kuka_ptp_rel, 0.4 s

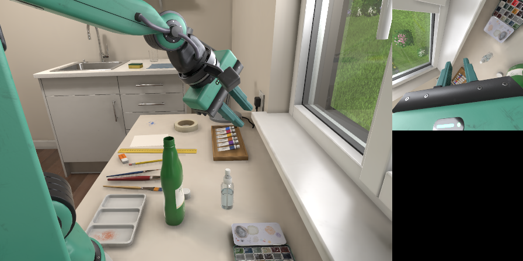R joints 14 -24 134 27 -101, 358 -87 292, 67 -16 -73, -74 -1 -67, 28. Camera -31 -376 461, 62 68 -39, 73 -69 -4

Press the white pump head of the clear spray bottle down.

PTP_REL {A1 -5.53, A2 7.64, A3 0.30, A4 1.20, A5 -39.27}
GRIP(7.2)
